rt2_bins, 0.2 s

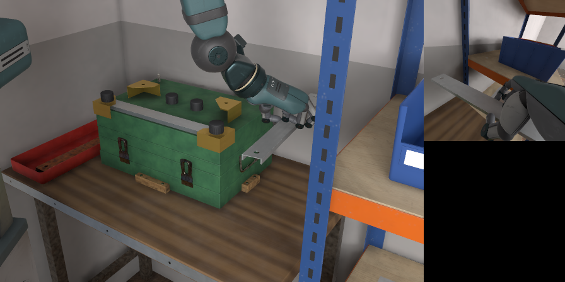R 257 -536 239, 47 -14 -87, -28 -96 1, 20, tips 16 23 107, 18 69 108, 6 45 62. Base. Camera -583 -465 634, 88 9 -46, 9 -100 -1

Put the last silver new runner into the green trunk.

0 148 141 149 126 137 148 242 128 128 128 128 128 128 128 128 128 128 128 128
